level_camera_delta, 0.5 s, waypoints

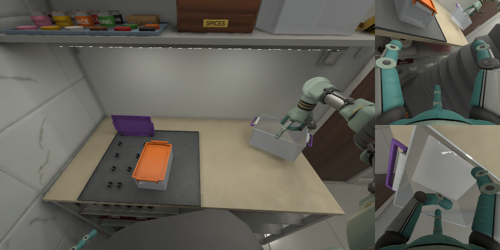R 518 490 492, 4 100 -2, -80 4 60, 103, tips 0 21 113, 67 41 147, -67 41 147. L -240 529 35, 69 32 64, 44 -90 -2, 142, tips 0 82 147, 71 -41 147, -71 -41 147. Base. Camera 640, 0 67 74, 100 0 0

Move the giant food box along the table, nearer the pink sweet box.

R503501500500500501531t500500501i524504488m476504488 L503499500500500500500 B500500500
